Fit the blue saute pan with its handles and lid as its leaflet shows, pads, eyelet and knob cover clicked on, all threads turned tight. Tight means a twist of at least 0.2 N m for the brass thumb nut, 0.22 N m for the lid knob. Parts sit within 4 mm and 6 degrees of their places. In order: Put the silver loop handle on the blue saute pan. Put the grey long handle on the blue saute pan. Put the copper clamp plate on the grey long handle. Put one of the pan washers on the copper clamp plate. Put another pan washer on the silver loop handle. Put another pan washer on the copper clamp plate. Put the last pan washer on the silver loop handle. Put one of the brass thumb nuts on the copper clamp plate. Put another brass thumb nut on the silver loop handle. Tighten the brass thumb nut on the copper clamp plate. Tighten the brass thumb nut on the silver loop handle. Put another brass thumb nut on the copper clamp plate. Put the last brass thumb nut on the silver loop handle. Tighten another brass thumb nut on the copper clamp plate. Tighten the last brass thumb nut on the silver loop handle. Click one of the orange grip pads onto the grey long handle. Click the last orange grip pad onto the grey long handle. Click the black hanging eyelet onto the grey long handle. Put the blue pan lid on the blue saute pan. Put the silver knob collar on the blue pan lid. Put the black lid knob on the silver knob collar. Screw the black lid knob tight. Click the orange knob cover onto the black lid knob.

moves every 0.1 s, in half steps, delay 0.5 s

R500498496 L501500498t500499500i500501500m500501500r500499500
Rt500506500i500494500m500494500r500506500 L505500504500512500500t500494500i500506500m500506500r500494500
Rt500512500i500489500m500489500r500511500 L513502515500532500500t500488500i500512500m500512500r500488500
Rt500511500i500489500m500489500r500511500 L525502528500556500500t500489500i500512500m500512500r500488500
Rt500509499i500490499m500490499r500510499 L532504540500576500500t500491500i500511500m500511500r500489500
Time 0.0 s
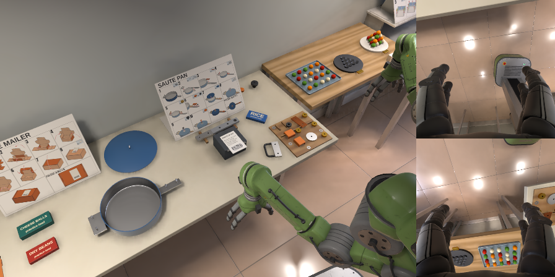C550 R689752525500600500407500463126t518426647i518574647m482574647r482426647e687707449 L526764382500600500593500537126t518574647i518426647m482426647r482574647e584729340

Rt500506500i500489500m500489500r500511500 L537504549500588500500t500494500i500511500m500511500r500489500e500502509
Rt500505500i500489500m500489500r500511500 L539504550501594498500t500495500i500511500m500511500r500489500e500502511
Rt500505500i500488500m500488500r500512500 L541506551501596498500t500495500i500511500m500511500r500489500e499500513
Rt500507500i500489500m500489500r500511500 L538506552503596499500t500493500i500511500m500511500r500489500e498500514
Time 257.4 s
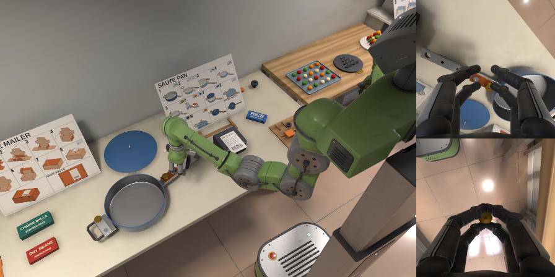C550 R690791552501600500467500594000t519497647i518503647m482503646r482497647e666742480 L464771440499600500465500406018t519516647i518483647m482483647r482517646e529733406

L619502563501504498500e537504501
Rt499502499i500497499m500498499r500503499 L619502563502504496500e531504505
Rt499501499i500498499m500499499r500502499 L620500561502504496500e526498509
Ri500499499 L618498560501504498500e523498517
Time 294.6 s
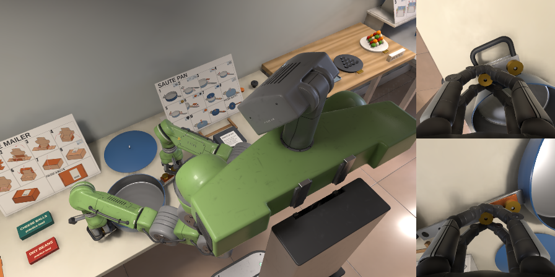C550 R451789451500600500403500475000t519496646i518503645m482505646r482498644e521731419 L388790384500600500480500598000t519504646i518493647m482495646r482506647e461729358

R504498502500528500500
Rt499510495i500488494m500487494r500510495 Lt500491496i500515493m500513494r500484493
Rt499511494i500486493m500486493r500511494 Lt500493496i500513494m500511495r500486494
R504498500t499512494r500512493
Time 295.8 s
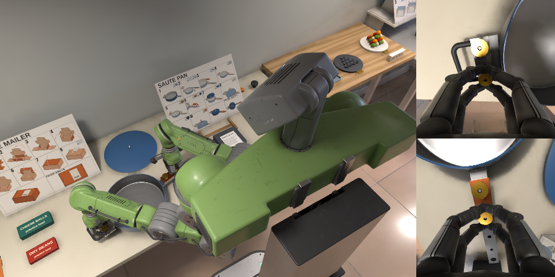C550 R451789451500600500444500583000t519496646i518503646m482504646r482497645e522731419 L388790384500600500585500553000t519504646i518493647m482495646r482506647e461724357

R504496500500376500500t499488501i500512501m500512502r500489502 L503496499500376500500t500511501i500489501m500492500r500510500
R504496500500376500500t499488502i500513502m500513503r500487503 L504496502500378500500t500511501i500489501r500511500
R503498499500378500500t500491502i500510502m500509502 L502498501500378500500t500505500i500494501m500495500r500510501
R500500500500378500500t500498501i500504501m500503501r500497501 L503500499500378500500t500501500r500504500
R501500498500376500500t500501500i500499500 L503500499500378500500m500499500r500500501
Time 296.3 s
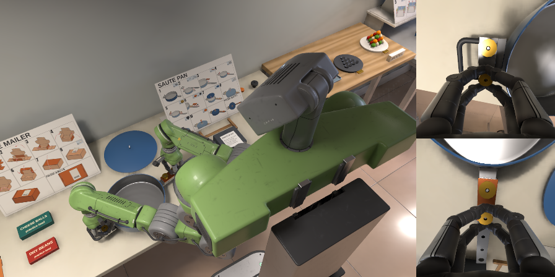C550 R451789451499600500420499559000t519497645i518503645m482503645r482496644e522732419 L388790384500600500563500578000t519503645i518496645m482493647r482505647e461725357

R503498497502376501500m500499500r500501500 L503500499500378500500r500498500
R503498497502378501500 L503498499500378500500
R504498500500378500500 L503496497500378500500
R503498499500378500500 L504498500502376501500
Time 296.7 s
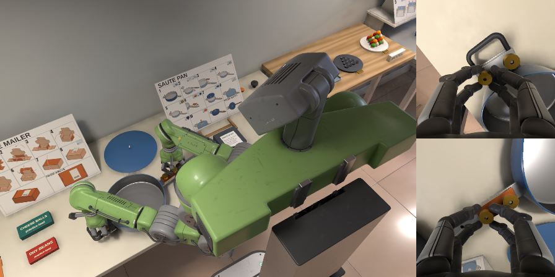C550 R451789451500600500403499475016t518484647i518516647m482515647r482484647e522731419 L388790384500600500479500598015t519516646i518485646m482486646r482516646e461729358

R503498499500378500500 L504500500500376500500
R503498499502378501500 L503498499500378500500
R503498499502376501500 L503496499500378500500
R503498499502378501500 L503498499500378500500
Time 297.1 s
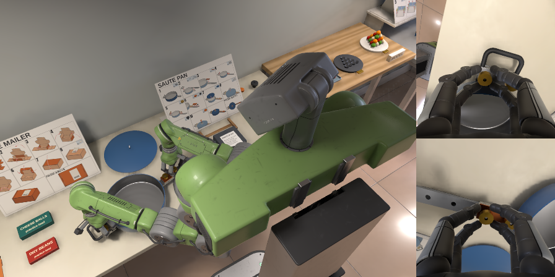C550 R451789451499600500459500409015t518484647i518515647m482515647r482484647e522731419 L388790384500600500411500546015t519515646i518485646m482485646r482516647e461733358

R503496499500378500500e497496501 L502498501502378501500e495506502
R504500500500378500500 L503498499502378501500
R504498500500376500500 L503498499501378498500
R503498499502378501500 L503498499501378498500
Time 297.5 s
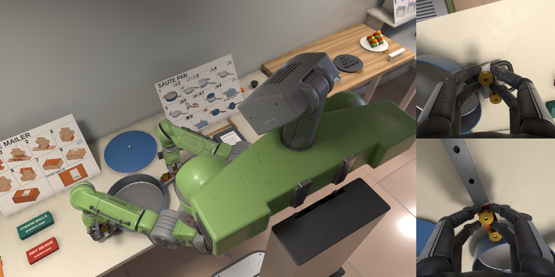C550 R451789451499600500545500411014t518485647i518515647m482515647r482485647e522729419 L388790384500600500409500459015t519515646i518485646m482485646r482515647e461737358

R503498499502378501500 L503498499500378500500
R503498499500378500500 L503498499500378500500
R503498499500378500500 L503498499502378501500
R503498499500378500500t500503500i500497500m500497500r500503500 L503498499500378500500t500498500i500502500m500502500r500497500
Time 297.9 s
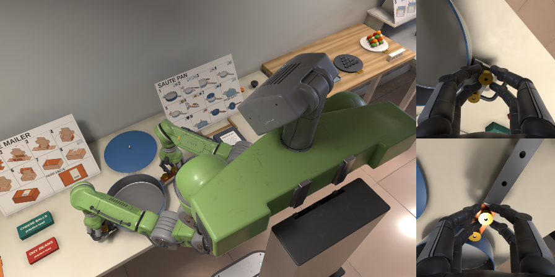C550 R451789451500600500598500479014t518485647i518515647m482515647r482485647e522729419 L388790384499600500474500403015t519515646i518485646m482485646r482515647e460739358

R504498500500378500500t500506500i500494500m500494500r500506500 L503498499500378500500t500496500i500505500m500505500r500495500
R503498499500386500500 L503498499500388500500t500496500
R503498499500428500500t500506500i500494500m500494500r500506500 L503498499500430500500t500496500i500505500m500505500r500495500
R503498499500482500500t500500499i500494500m500494500r500503500 L503496499502484501500t500496500i500505500m500505500r500495500
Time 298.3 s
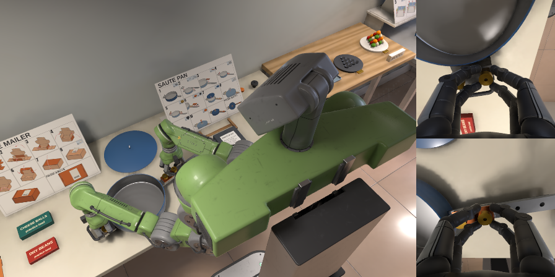C550 R451789451500600500578500563014t518485647i518515647m482515647r482485647e522727419 L388790384500600500559500419015t519515646i518485646m482485646r482515647e459742358

R504498500500546500500t500501499i500498499m500498499r500503499 L503498499500546500500t500496500i500505500m500505500r500495500
R504498500499592502500t500505497i500493496m500493496r500509496 L503498499499592502500t500495500i500505500m500499500r500500499
R503498499499616502500t500510496i500489493m500488493r500513493 L504498502499616502500t500499500i500502499m500502499r500497499
R503498499500622500500t500512495i500486493m500484492r500516492 L504498500500622500500t500497498i500508496m500507497r500491496
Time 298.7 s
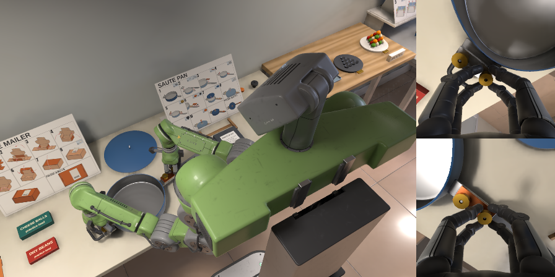C550 R451789451500600500502500600005t518489647i518511647m482510647r482489647e522725419 L388790384500600500600500492008t519512646i518488647m482488646r482512647e459745358

R503496499500622500500m500486493 L503498499500622500500t500491496i500515493m500515494r500484494
R503496499500622500500 L503498499500622500500t500489494i500517491m500517492r500481491
R502496501500624500500t500508496i500490495m500488494e497504501 L503496499500622500500e500478500
R502496501500624500500 L503498499500624500500i500516492r500483492
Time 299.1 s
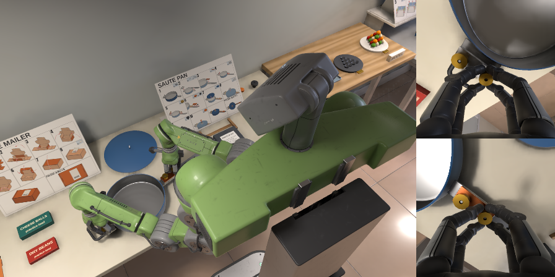C550 R451789451500600500524500597000t518490646i518506646m482507646r482492647e522726419 L388790384500600500596500471000t519507646i518492647m482493647r482509647e459744358

R502496501500622500500 L503498499499624502500
R502496501500622500500 L502496501499622502500
R502496501500624500500r500511494 L502496501499622502500
R502496501500624500500 L503498499500622500500t499491496
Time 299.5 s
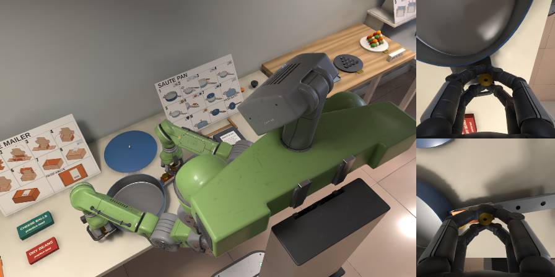C550 R451789451500600500590501543000t519495645i518501644m482503644r482497644e522728419 L388790384500600500538500407000t519506646i518494646m482495646r482506646e460742358

R502496501500622500500 L503498499500624500500
R504496502500622500500 L502496501499624502500
R504496502500624500500 L502498501499622502500
R504496502500624500500e497502501 L503498499500622500500e499478502
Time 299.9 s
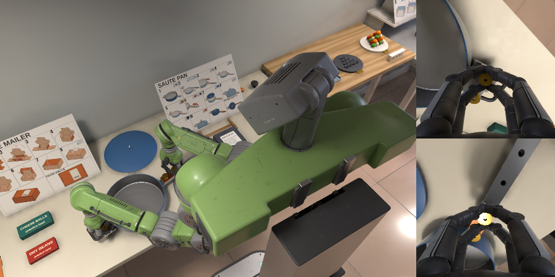C550 R451789450500600500590500457000t519495645i518501644m482503645r482497644e522729419 L388790384500600500451500413000t519505645i518494646m482495646r482506646e460738358

R504496502500622500500 L503498499500622500500
R504498502500622500500 L502498501499622502500
R504498502500624500500 L502496501499624502500
R504496502500624500500 L503496499500624500500
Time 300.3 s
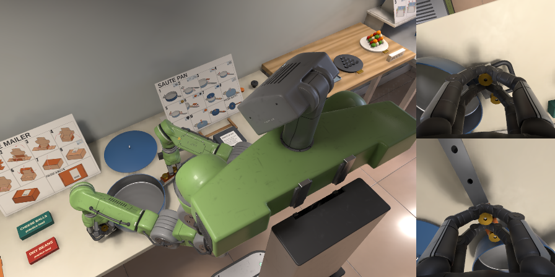C550 R451789450500600500523500403000t519495645i518502644m482504645r482497644e522730419 L388790384500600500401500483000t519505646i518494646m482495646r482506646e461736358

R504498502500622500500 L502498501500622500500
R504498502500622500500 L502498501500622500500
R504496502500624500500 L503496499500624500500
R504498502500624500500 L503498499502624501500
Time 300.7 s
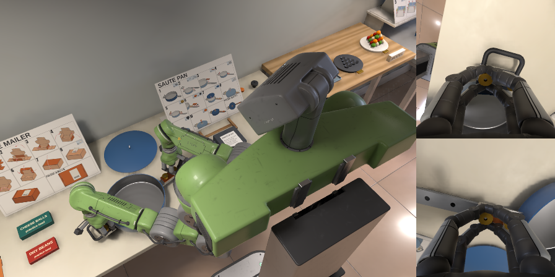C550 R451789450500600500439500421000t519496645i518502644m482505645r482498644e522731419 L388790384500600500424500565000t518505646i518494646m482495646r482506646e461732357

R504498502499622502500 L502498501502622501500
R504496500499614502500e502504501 L503496499499614502500e497478501
R504498500500574500500 L502498501499574502500
L502498501
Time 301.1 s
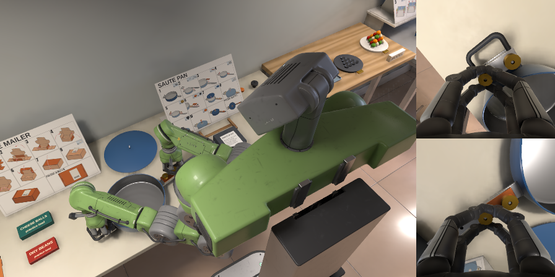C550 R451789450500600500400500498000t519495645i518502644m482505645r482498644e521731419 L388790384500600500504500600000t518505646i518494646m482495646r482506646e461728358

hold
R504498500500500500500
hold
R504498500500492500500 L502496501500492500500
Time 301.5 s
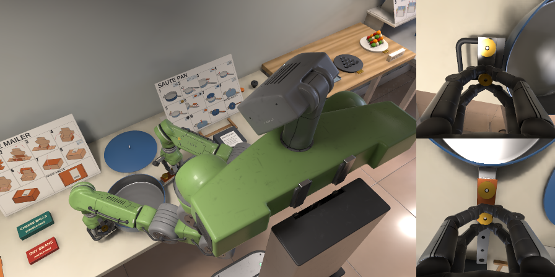C550 R451789451500600500434500575000t519495645i518501644m482504645r482497644e522731419 L388790383500600500579500561000t518505646i518494646m482495646r482506646e461725357

R504498500500450500500t499504498i500496498m500492496r500506497 L503496499500450500500t500495497i500510494m500509495r500489494
R504496500500406500500t499496501i500506501m500503500r500496501 L503498499500404500500t500503499i500499498m500498499r500500498
R504496500502382501500t499490502i500512502m500511502r500489502 L502496501502380501500t500510501i500490501m500489502r500511501
R504498500502376501500t499488502i500513502m500513502r500488502 L502494501502376501500t500511502i500487502m500488502r500513502
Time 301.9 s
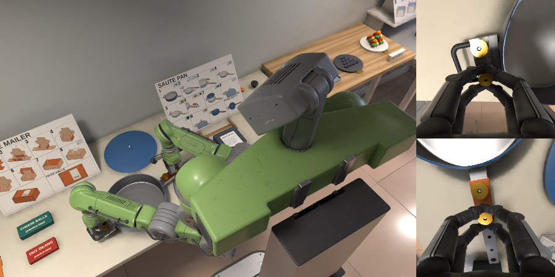C550 R451790451500600500444500583000t519495645i518502644m482504645r482497644e521731419 L388790384500600500586500551000t518505646i518494646m482495646r482506646e461724357

R504498500500376500500t500490502i500512503m500512502r500489502 L502496501500376500500i500488503m500489502r500513502
R503500499498378499500t500496501i500506502m500505501r500495501 L503500499500376500500t500503501
R500500500500376500500t500499500i500501500m500501500r500499500 L503500499500376500500i500498500m500498500r500502500
R503500497500376500500t500502500r500501500 L503498499500378500500t500499500i500501500m500501500r500499500
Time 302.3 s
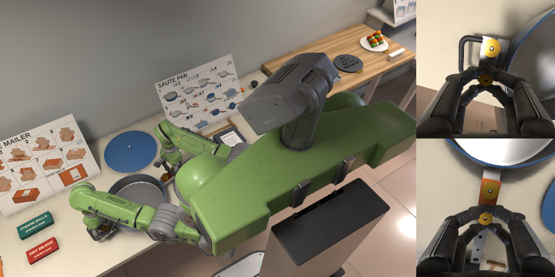C550 R451789451500600500414500551000t519494645i518504644m482504645r482495645e521731419 L388790383500600500556500583000t519506645i518496644m482495644r482504644e461725357

R503498497500378500500 L503498499500378500500r500498500
R503498497500378500500t500501500 L504498500500378500500
R503498499502378501500 L503498499500378500500i500501500
R504500500502378501500 L503498499500378500500
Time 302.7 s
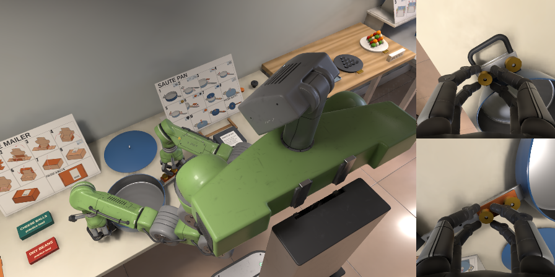C550 R451789451500600500406499465017t518483647i518516647m482516647r482484647e522731419 L388790384500600500470500595017t519516647i518483647m482483647r482517646e461729357

R503498499500376500500 L503500499500376500500
R503498499500376500500 L503498499502376501500
R503498499502378501500 L503498499502378501500
R503498499502378501500 L503498499501378498500
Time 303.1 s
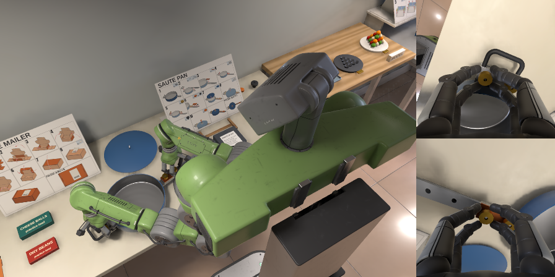C550 R451789451500600500469500405014t518485647i518515646m482515646r482485647e522730419 L388790384500600500407500536015t519515647i518484647m482485647r482516646e461733358

R502498496500376500500e496496500 L503496499501378498500e495506502
R503498497500376500500r500506498 L503498499500378500500
R505500493500378500500r500512496 L503498499500378500500
R508500492500376500500m500498500r500518495 L503496499500376500500
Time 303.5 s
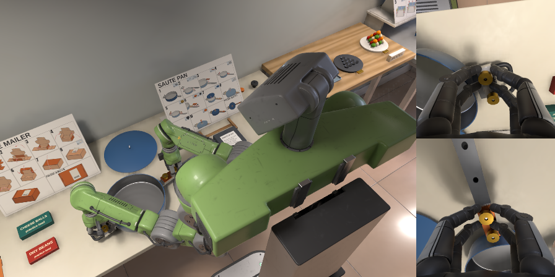C550 R451789451500600500555500416014t519485647i518515646m482515646r482485647e522729419 L388790384499600500413499450014t519515647i518485647m482485647r482515646e461737358

R509502489499374497500m500493499r500527493 L505496498502376501500
R508502491499372497500m500487497r500531491 L505498498502378501500
R505502493500374500500m500490497r500525491 L503498497500378500500
R503498497500376500500t500503500i500498500m500496499r500505499 L503498497500378500500t500497500i500503500r500498500
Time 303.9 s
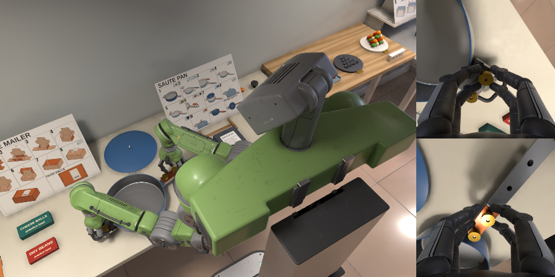C550 R450789452499600501599501489014t519485647i518515646m482518647r482468650e522729419 L388790384500600500484500401013t519515647i518486646m482485647r482515646e460739358

R506500501500376500500t500505500i500496500m500496500r500498501 L503498499500378500500t500495500i500505500r500495500
R508500501500384500500t500505500m500497501r500497502 L501496498500386500500t500495500i500505500
R513502499500428500500t500505500i500496500m500497501 L502496495500428500500t500495500i500505500r500495500
R512502497501482498500t500505499i500496500m500496500r500499500 L505496493499482502500t500495500i500505500r500495500
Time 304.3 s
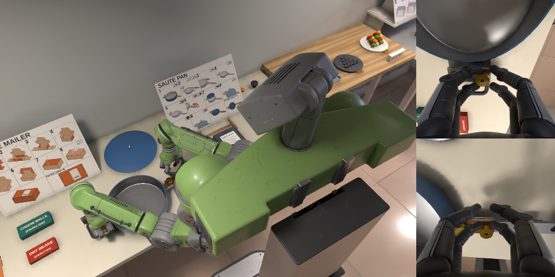C550 R451789451500600500571500571014t519485647i518515646m482515647r482489645e522727419 L388790384500600500567500426014t519515647i518485647m482482647r482515646e460742358

R511502496500544500500t500505500i500496500m500495500 L503498493499544502500t500495500i500506500r500495500
R507502494500592500500i500496500m500495500 L503500493500592500500r500495500
R504502495500616500500i500496500 L502500495500618500500t500497499i500508497m500505499r500497499
R502502495500624500500i500497500m500499500r500495503 L502500495500624500500t500493497i500515493m500512496r500491496
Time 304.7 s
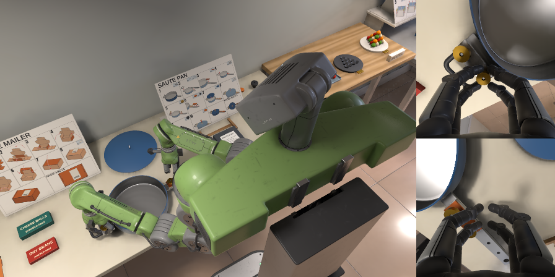C550 R450789451499600500495500600006t519490647i518512646m482510646r482487646e521725419 L388790385500600500600500499005t519510647i518490647m482485647r482511646e459745358

R503500497500624500500t500505498i500494498m500494498r500503500 L504500495499626502500t500489494i500521489m500518493r500486492
R503498499500624500500 L503500497499626502500t500489495i500521490m500516494r500486493
R504498500500622500500m500495498 L505498498497626501500m500514494
R504496500501622503500i500494497r500504499 L507498499498626499500
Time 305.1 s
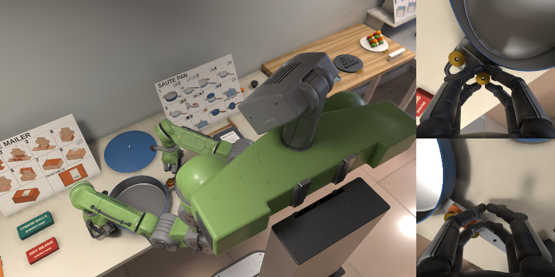C550 R451789451500600500533500594000t519495647i518509647m482506647r482491644e522726419 L388790384500600501592500462000t519505647i518489649m482485647r482506647e459744358

R505498498499622502500e502508501 L507500499498626499500t500491495i500521490m500513494e503474499
R506500496500624500500 L509498500500624500500
R505500498500624500500i500495498 L509498500500626500500
R503498499500622500500 L509498500500626500500
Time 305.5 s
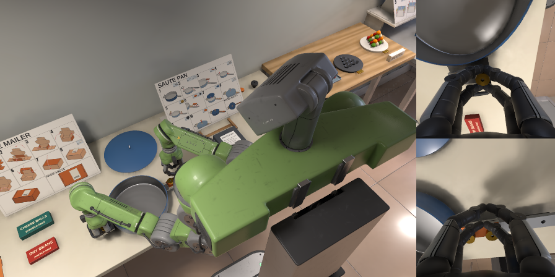C550 R451790451500600500595500533000t519495647i518508647m482502646r482489646e522728419 L387790384499600501529501404000t519502645i518491647m482490646r482502644e460743358

R503498499500622500500t500503498 L509498500500626500500t500489495
R504498500500624500500 L507498499500626500500
R504500495500624500500 L505498498500626500500t499491495
R503502493500622500500i500498499 L505498498500626500500t499491495r500487493
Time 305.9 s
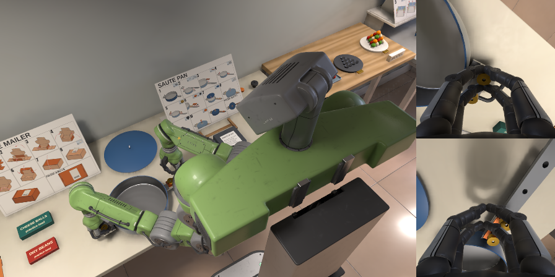C550 R451789451500600500585500447000t519495647i518508647m482502646r482489646e522729419 L387790384500600500444500417000t519503646i518492647m482494645r482501644e460738358

R503504493499622502500i500499499 L505498498499626502500
R505504493499624502500t500505498 L505498498499626502500
R504500495500624500500t500504498e500504500 L505498498500626500500e500476500
R503498497500622500500i500497498 L503498497500626500500r500487494
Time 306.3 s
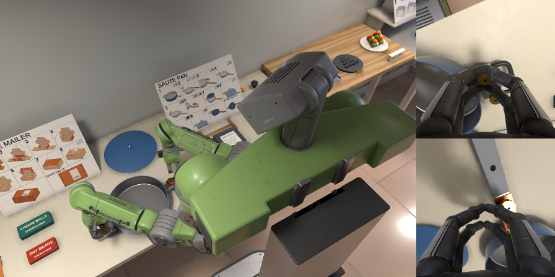C550 R451789452500600500512500401000t519493647i518505646m482502646r482489646e522730419 L388790384500600500400500492000t519502646i518495646m482495644r482503645e460735358

R503498499499622502500 L503498497500624500500
R504498500499622502500 L503498497499624502500
R505498498500624500500 L504498495499626502500
R503498497500624500500t500502499 L504498495500626500500
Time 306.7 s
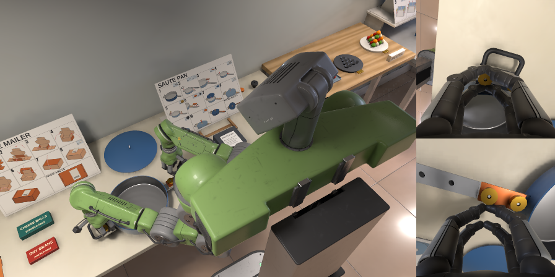C550 R451790451500600500430500428000t519495647i518507646m482502646r482489646e522731419 L388790384500600500431500573000t519502646i518496646m482495644r482502645e461733358

R501498498500622500500 L503498497500626500500
R503498499499614502500 L503498497500618500500
R504498500499574502500 L503498497500576500500
L502498496500532500500
